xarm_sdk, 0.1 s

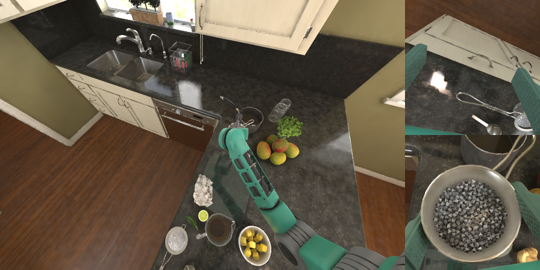R 466 -435 1107, 31 -64 -71, -70 -65 28, 88. L 274 424 1103, 2 0 -100, 63 -78 1, 104. Base. Head -37 58. Camera 254 -41 1721, 42 -32 -85, -60 -80 0
right.set_servo_cartesian([466.4, -434.7, 1107.1, 158.5, -40.5, -32.8])
right.set_gripper_position(715)
left.set_servo_cartesian([274.2, 424.1, 1102.9, 179.2, -0.7, 39.1])
left.set_gripper_position(850)
base.move(0.0, 0.0, 0.0)
head.move(-37.1, 58.4)

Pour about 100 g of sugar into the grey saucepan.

right.set_servo_cartesian([469.0, -495.9, 1102.2, 156.1, -38.8, -27.3])
right.set_gripper_position(490)
left.set_servo_cartesian([274.6, 424.0, 1102.9, 179.3, -0.7, 39.1])
